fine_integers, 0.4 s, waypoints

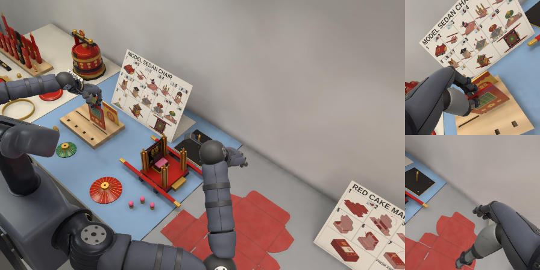R 540 -300 372, 0 0 -100, 100 0 0, 96, tips 15 -12 123, 21 106 124, 4 106 125, -13 107 122, -28 104 102. L 571 435 179, 0 0 -100, -100 1 0, 1, tips 15 -37 124, 24 -53 126, 6 -52 125, -9 -40 59, -21 -39 54. Camera -124 -687 1353, 55 41 -73, 64 -77 6
54037,-29951,37194,-22218,-22207,20,9600,1495,-1203,12306,2111,10564,12424,395,10632,12533,-1254,10668,12163,-2815,10435,10223,57101,43502,17863,22062,-22340,23,56,1490,-3692,12398,2377,-5265,12554,635,-5233,12535,-943,-3999,5945,-2092,-3921,5427

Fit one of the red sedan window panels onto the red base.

54042,-29971,37184,-22231,-22192,19,9600,1492,-1200,12307,2113,10562,12425,393,10631,12533,-1256,10666,12164,-2816,10434,10224,58219,38521,25579,22119,-22405,80,0,1598,-4725,12055,2258,-4752,12346,559,-4733,12295,-1038,-4100,5708,-2104,-4056,5112
